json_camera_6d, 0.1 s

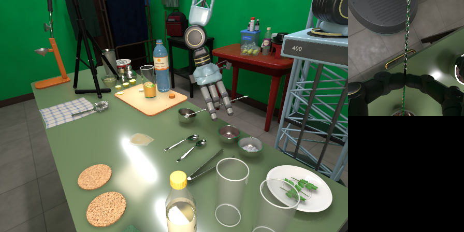R 167 -40 860, 32 89 33, 6 33 -94, 0, tips 0 -12 159, 30 95 176, 0 7 160, -30 95 176. Camera 475, -7 -86 -51
{"arm": {"position": [0.167, -0.040, 0.860], "rotation": [0.946, -0.320, -0.048, 0.064, 0.331, -0.941], "gripper": 0.000, "thumb": [0.000, -0.012, 0.159], "index": [0.030, 0.095, 0.176], "middle": [0.000, 0.007, 0.160], "ring": [-0.030, 0.095, 0.176]}}

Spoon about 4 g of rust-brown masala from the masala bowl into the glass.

{"arm": {"position": [0.169, -0.037, 0.863], "rotation": [0.967, -0.255, -0.007, 0.080, 0.331, -0.940], "gripper": 0.000, "thumb": [0.000, -0.002, 0.154], "index": [0.030, 0.095, 0.176], "middle": [0.000, -0.016, 0.141], "ring": [-0.030, 0.095, 0.175]}}
